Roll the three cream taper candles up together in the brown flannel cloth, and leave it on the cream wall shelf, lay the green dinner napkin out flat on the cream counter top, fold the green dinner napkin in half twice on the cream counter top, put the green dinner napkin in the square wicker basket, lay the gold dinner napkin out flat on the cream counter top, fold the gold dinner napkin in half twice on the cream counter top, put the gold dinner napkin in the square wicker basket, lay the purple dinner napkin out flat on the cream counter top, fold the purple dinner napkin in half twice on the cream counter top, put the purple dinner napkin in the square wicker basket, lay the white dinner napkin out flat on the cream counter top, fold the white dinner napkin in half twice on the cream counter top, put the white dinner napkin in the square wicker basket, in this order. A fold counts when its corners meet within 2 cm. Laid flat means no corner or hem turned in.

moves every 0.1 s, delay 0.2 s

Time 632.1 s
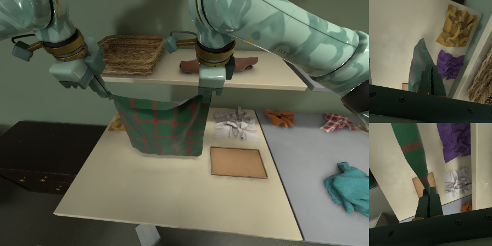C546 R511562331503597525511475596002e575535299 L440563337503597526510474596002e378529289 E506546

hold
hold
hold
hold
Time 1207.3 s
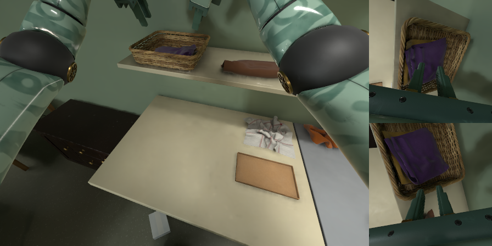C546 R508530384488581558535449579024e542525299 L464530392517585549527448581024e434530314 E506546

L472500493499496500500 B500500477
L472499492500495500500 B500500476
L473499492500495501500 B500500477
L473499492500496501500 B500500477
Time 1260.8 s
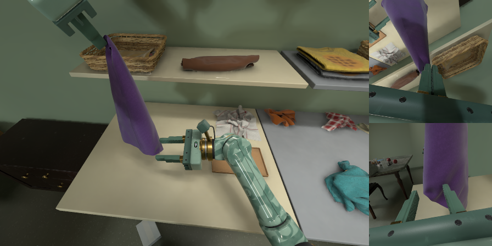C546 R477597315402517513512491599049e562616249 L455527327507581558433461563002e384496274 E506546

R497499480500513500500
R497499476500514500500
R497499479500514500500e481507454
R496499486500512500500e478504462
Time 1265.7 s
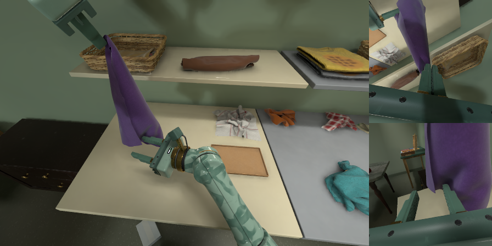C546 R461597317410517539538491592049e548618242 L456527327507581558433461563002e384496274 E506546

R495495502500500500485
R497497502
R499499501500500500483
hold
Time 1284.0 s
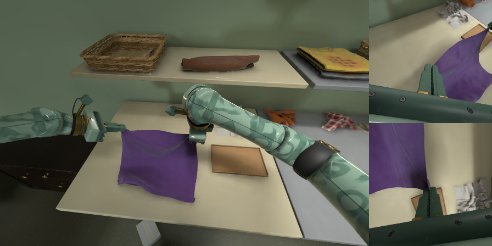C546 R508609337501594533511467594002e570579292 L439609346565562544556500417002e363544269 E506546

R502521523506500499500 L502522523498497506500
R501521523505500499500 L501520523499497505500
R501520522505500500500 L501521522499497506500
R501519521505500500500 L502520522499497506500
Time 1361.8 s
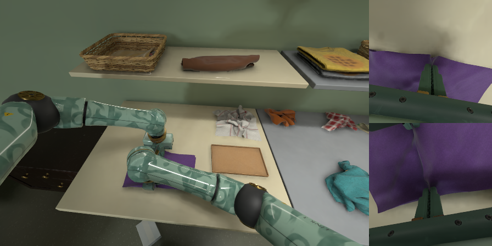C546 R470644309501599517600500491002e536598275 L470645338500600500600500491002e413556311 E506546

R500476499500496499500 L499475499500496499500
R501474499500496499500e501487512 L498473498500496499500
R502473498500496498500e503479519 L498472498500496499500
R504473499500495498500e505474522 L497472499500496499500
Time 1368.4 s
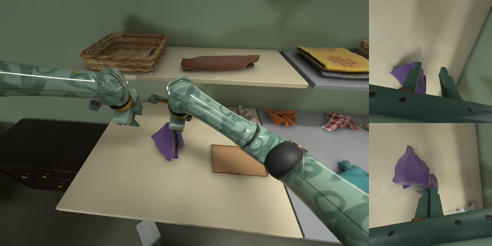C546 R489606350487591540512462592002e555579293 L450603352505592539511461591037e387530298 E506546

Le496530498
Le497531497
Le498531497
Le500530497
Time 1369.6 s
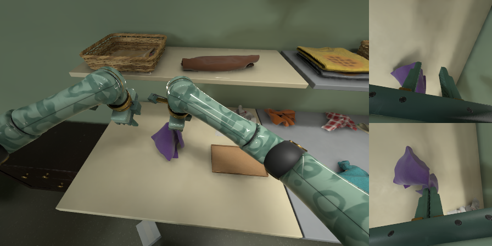C546 R489606350487591539513462592002e555579293 L450602352504592539511461592037e388569294 E506546

R499493493499502500500 L491496496e500512493
R498488489499504501500 L486493494500499499500e490499492
R498484485498505501500 L486495492499497497500
R499483484498505501500 L489499489498496495500
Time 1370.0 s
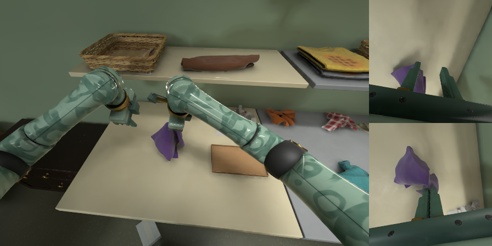C546 R489605349488591539514463592002e554578293 L448602351505592539511461591040e391579291 E506546

R499484485497505501500 L490500488497496494500
R499486486497505500500 L490500487497495493500
R498487487497505500500 L490500485497494492500
R498490489498506501500 L490500484497493491500
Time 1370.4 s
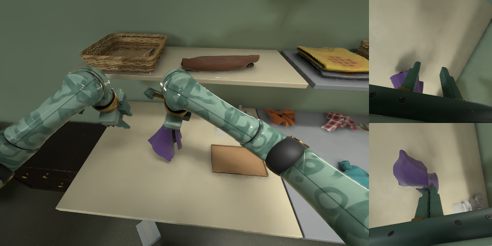C546 R488598342489592538522465591002e555576294 L443601347509593537503463593040e385578287 E506546

R499492492498508503500e498496502 L491500483496493491500
R499494494498509503500 L492501482496493490500
R499494495499510503500 L492501482496493490500
R498494495499511503500 L491500482496492490500
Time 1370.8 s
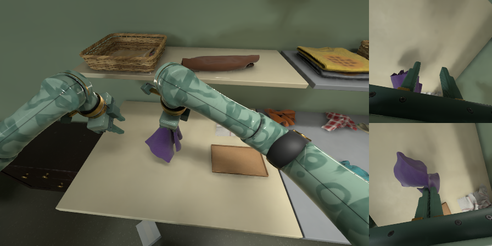C546 R487594338490593536531469590002e554572296 L438601341517593534489468594040e378576279 E506546

R499494495498512504500 L492500481496492489500e484493474
R499495494498512504500 L494501482496492489500
R499495495498513504500 L494501483495492489500
R499495495499513504500 L495501484495492489500
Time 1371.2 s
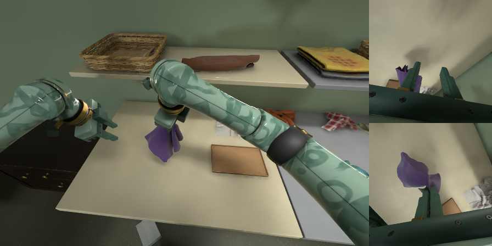C546 R486591336491593535547473584002e554570297 L435601333527591531474476593040e370573268 E506546

R499495495498513504500 L496500485496492489500
R499494495498514505500e499494502 L497500486496493490500
R499495495498514505500 L498500488496493490500
R498496496499514504500 L500501490497493490500
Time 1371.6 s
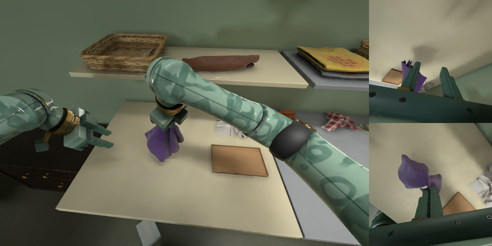C546 R486590334492593535564478574002e554566298 L433602326538588529459488591040e364567258 E506546

R499496496499514504500 L501502491499493490500
R499496496498514505500 L502503492501493490500
R499496496498513505500 L504505492502493489500
R499496496498513504500 L505507492502493489500
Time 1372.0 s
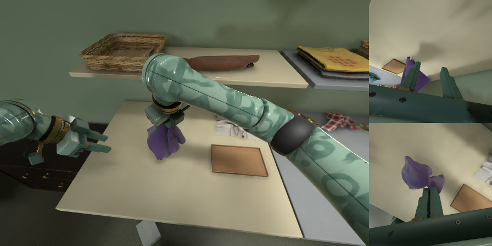C546 R485588332493594534580484558002e554563299 L433602321548582530449498586040e361565249 E506546

R499496497499513504500 L506509493501493489500
R499496497499513504500e498495501 L506509493501493489500
R499497497498513504500 L507510493502492489500
R499497497498513504500 L508511493502492489500
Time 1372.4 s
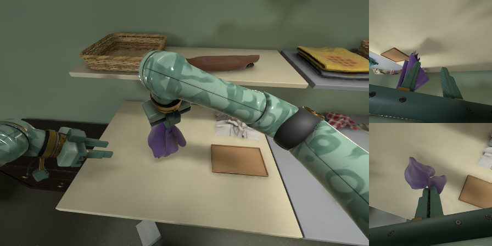C546 R485586331494594534591491541002e555559300 L435605318558573538441506580040e365578237 E506546

R499498497499512504500 L508510494501493489500
R499498498499511504500 L507510495501493490500
R499498498499511504500 L507510495502493490500e524520477
R500498498499510503500 L506508495502494491500e524519478
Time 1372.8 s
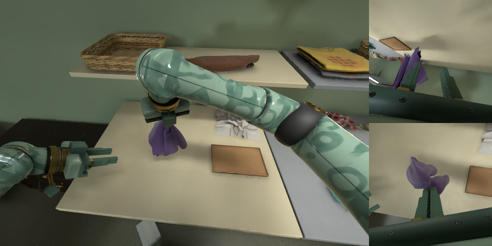C546 R484585330495594533597497524002e554557301 L438610316564562546434515573040e373590226 E506546

R500498498499509503500 L505507496501495492500
R500499499499509503500 L505506498501495492500
R500499500499508502500 L504503499501495493500
R500499499499506502500 L502501499501496495500
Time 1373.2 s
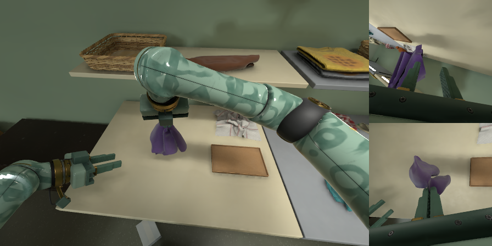C546 R484584329495595532600503509002e554554301 L440613314567551553430523567040e383597216 E506546

L500501499500498497500
hold
R500500500
hold
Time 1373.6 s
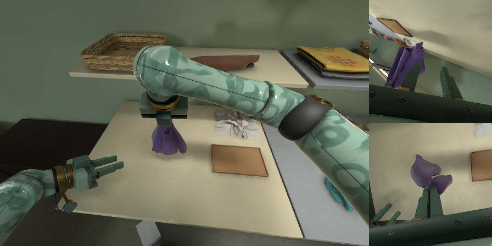C546 R484584329495595531600506500002e555553301 L441614314568546557428528564040e387600212 E506546

hold
hold
hold
hold
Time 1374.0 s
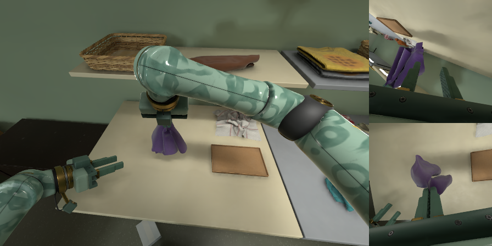C546 R484584329495595531600506500002e555553301 L441614313568545557428528563040e387600212 E506546

hold
hold
hold
hold
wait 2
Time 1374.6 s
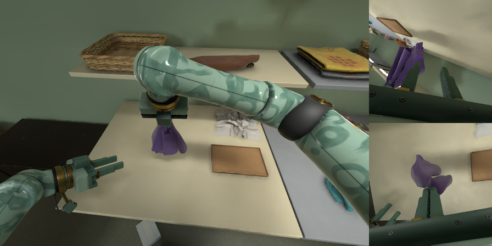C546 R484584329495595531600506500002e555553301 L441614313568545557428528563040e387600212 E506546

hold
R500499500501497499500
R500498500502493499500
R500496499502491499500e501506499
R500494498503489498500e501505499
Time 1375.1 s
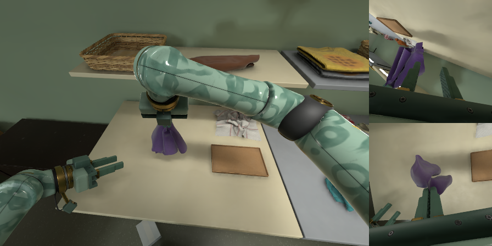C546 R484584329495595532600505502002e554553301 L441614313568546557428528563040e387600212 E506546

R500493497503488497500e501503499
R500493497503487497500e502502500
R500492497503486498500
R500490497504485498500
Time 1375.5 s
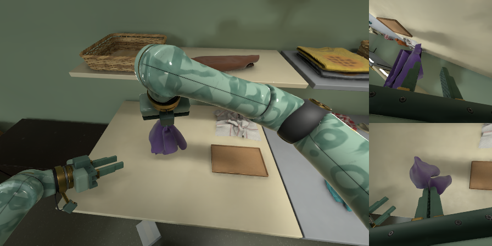C546 R483582328492594534598502518002e555555301 L441615314568546557428528563040e388600212 E506546

R500489497504484497500
R500489496504484497500
R500489496504484497500e501503499
R500489496504483497500e501504499
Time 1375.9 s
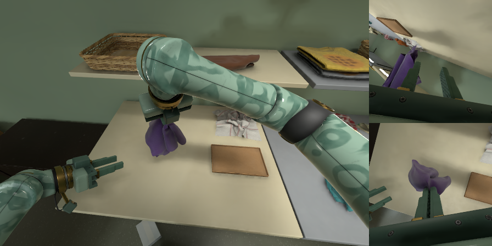C546 R483578327488592537592496540002e556555301 L441614313568545557428528563040e387600212 E506546

R500488495504482497500e501503499
R500488495503483497500e501502500
R499489495503484497500
R499490496504484497500
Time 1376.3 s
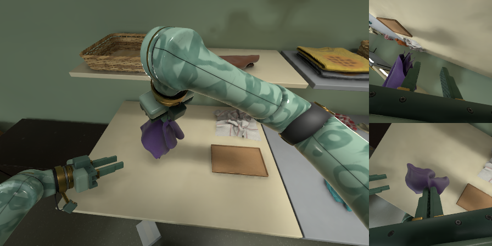C546 R483574325482590539578489561002e557557301 L441615314568546557428528563040e388600212 E506546

R500489496504484497500 L500499500
R500490495504484497500
R500491496503485497500
R500492497503486497500e498505499
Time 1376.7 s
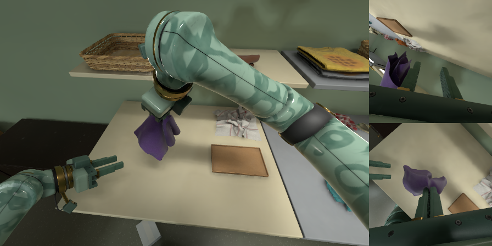C546 R483569323477589538560482578002e557557301 L441614314568545557428528563040e387600212 E506546

R500493497503487498500e498505499
R499495497503489498500e502500500
R500496498502490498500e504497500
R500497499502492499500e503498500
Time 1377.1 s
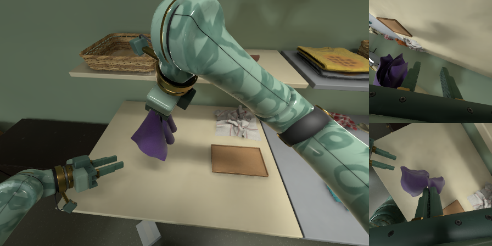C546 R483565322472589537541476588002e557558300 L441614314568546557428528563040e387600212 E506546

R500499499501495500500
hold
hold
hold
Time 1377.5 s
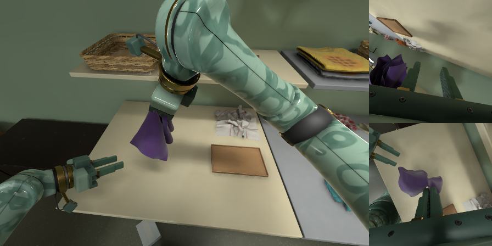C546 R483565322470588536530473591002e558558300 L441615314568545557428528563040e387600212 E506546

L501499499501501500500
R500499500 L502499499502504499500
L504498499504508499500
L507497499505511498500
L509496499506513498500
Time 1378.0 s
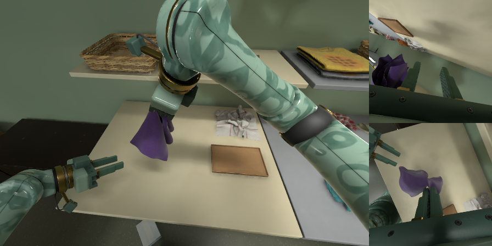C546 R483564322469588536530474592002e558558300 L441614313570544556430528566040e387600213 E506546

L511495498507514498500
L512494498507515497497
L513494498508517497497
L514494498508517497500e499506522
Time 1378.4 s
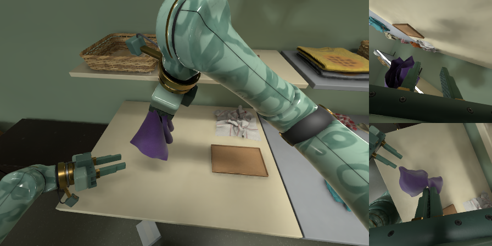C546 R483564322469588536530474592002e558558300 L445613313581538546444523580040e385599218 E506546

L514495497508517497500e500506522
L513494497508517497500e500504523
L512494497508517498500
L511495497507516498500
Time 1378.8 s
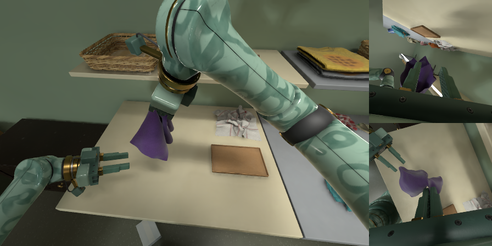C546 R483564321469588536530474592002e558557300 L451610312592529528467515593037e384601226 E506546

L510496497506514498500
L508496497506513498500
L505497498505510498500
L503498498504508498500
